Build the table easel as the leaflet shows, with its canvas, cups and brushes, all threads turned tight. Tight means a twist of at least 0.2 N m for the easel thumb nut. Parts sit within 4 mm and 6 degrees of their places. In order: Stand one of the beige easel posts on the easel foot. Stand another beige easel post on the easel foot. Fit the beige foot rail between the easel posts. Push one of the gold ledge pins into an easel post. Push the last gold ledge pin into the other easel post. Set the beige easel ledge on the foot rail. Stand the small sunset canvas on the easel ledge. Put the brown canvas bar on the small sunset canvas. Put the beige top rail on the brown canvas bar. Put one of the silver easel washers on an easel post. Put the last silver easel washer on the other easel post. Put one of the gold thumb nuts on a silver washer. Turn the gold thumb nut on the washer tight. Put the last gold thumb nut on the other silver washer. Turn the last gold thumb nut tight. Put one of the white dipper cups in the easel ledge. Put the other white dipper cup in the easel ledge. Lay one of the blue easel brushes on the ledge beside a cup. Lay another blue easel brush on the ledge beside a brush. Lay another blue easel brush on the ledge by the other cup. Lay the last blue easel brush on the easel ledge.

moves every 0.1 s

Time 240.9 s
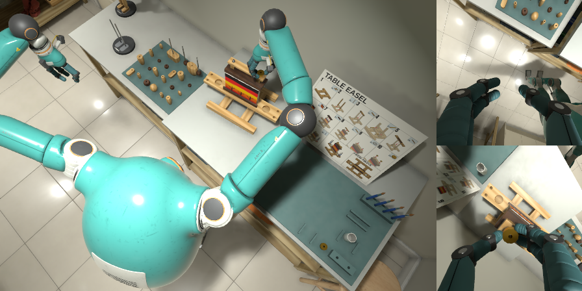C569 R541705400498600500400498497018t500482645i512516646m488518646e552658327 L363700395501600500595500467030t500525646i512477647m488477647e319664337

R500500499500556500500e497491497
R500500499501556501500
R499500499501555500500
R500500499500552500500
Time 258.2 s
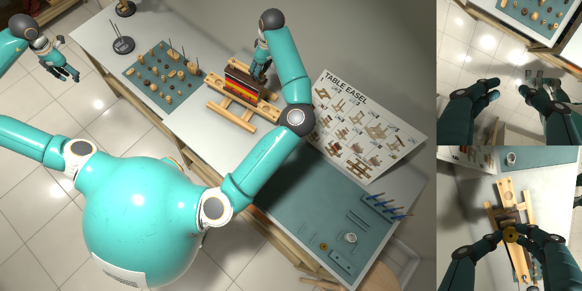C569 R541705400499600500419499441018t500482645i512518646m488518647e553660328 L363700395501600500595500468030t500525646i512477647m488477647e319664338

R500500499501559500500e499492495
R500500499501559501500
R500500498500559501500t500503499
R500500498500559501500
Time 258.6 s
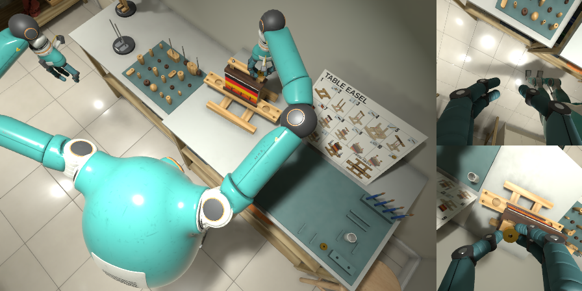C569 R541705399498600501401498513018t500482645i512517646m488518647e553657326 L363700395501600500595500468030t500525646i512477647m488477647e319664337

R499500499500559500500i500499499
R500500499500556500500
R500500500500535500500t500502499m500497499
R500500500500513500500t500502500
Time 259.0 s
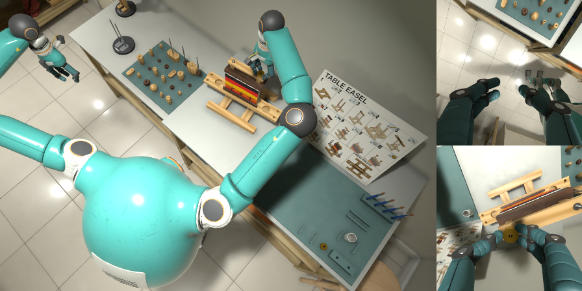C569 R541705399499600501444499583018t500482645i512518646m488518647e552655326 L363700395501600500595500467030t500525646i512477647m488477647e319664337

Rt500503500i500498500
Rt500504499m500496499
Rt500503499m500497499
Rt500501500i500499500m500499500
R500500500t500499500i500501500m500501500
Rt500497500i500502500m500502500
Rt500496500i500504500m500504500
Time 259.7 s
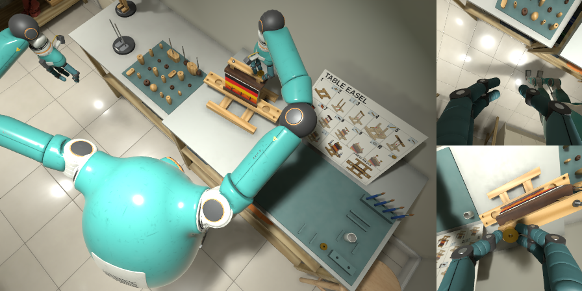C569 R541705399499600501446499584021t500480645i512519646m488519647e552655326 L363700395501600500595500467030t500525646i512477647m488477647e319664338

Rt500495500i500505500m500505500
Rt500493500i500508500m500507500
Ri500505500
hold
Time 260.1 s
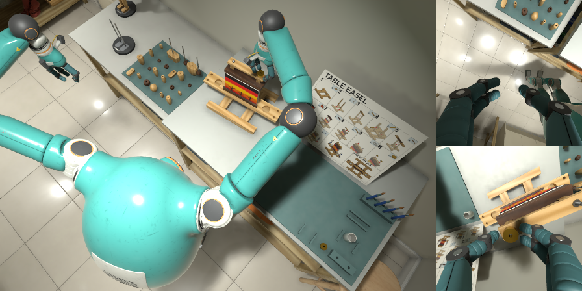C569 R541705399499600501446499584035t500474646i512525646m488526647e552655326 L363700395501600500595500467030t500525646i512477647m488477647e319664337

Ri500501500
hold
R500498500
R500496500
R500494500
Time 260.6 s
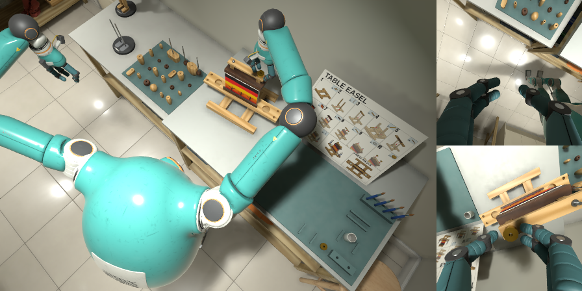C569 R541704399499600501446499584036t500473646i512526646m488527647e551655326 L363700395501600500595500467030t500525646i512477647m488477647e319664337

R500493500500496500500
R500495501500476500500e498498500
R500497501500454500500
R501499501500443500500
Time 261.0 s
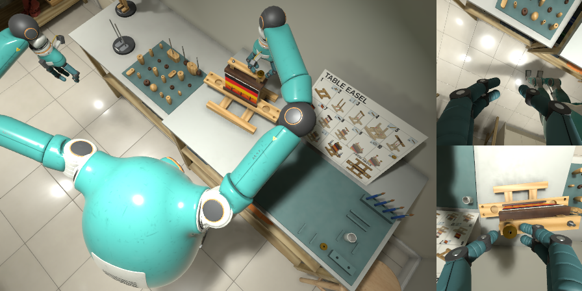C569 R541702399499600501414498551036t500473646i512526646m488527647e551654326 L363700395501600500595500468030t500525646i512477647m488477647e319664337

R501500501500441500500
R500500502500441499500
R500500501500441499500
R499499501500441499500
